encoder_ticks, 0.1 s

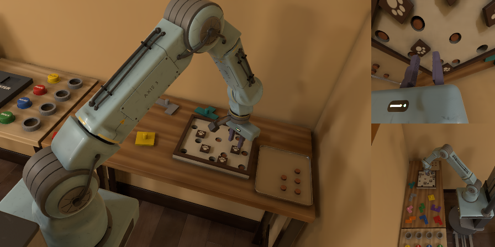R joints 33 46 -2 98 -6 41 -17, 506 -303 55, 1 1 -100, 52 85 2, 28. Torso joints 524. Base. Camera -249 -307 726, 74 16 -65, 28 -96 7
2424,2573,2024,3167,1975,2517,1853,28,524,0,0,2048

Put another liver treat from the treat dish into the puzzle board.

2483,2589,2027,3129,1959,2542,1795,28,524,0,0,2048
